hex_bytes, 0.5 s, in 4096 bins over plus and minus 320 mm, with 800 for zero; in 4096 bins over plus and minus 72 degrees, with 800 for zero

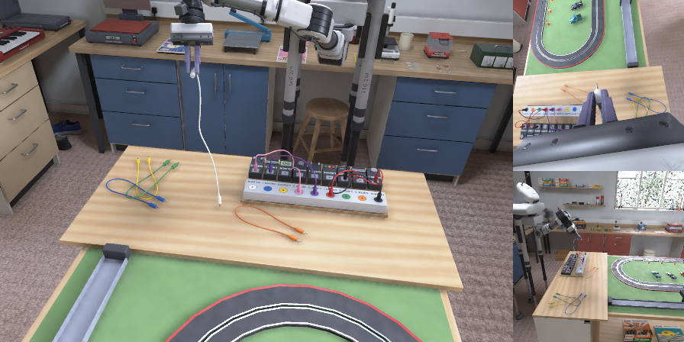R -164 426 1061, 3 81 -59, -100 1 -4, 11. Base. Camera 890, 1 58 81, 100 -2 0

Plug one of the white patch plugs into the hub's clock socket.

A156D17987737928DAFF3800800800
